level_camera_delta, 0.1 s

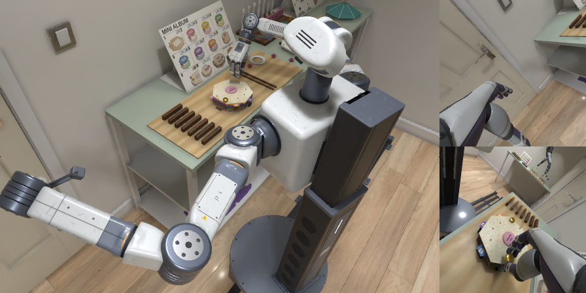R 98 830 1246, 0 100 0, -57 0 -82, 14, tips 15 30 124, 24 59 125, 6 60 125, -10 43 56, -22 42 51. L -410 702 449, 0 100 0, 58 0 -81, 96, tips 15 12 123, 21 -106 124, 4 -106 125, -13 -107 122, -28 -104 102. Base. Camera 925, 1 72 69, 100 -1 0

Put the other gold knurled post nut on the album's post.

R458502454500477500486t501512496i499495498m499494498r500500500l500500500 L500500500 B500500500
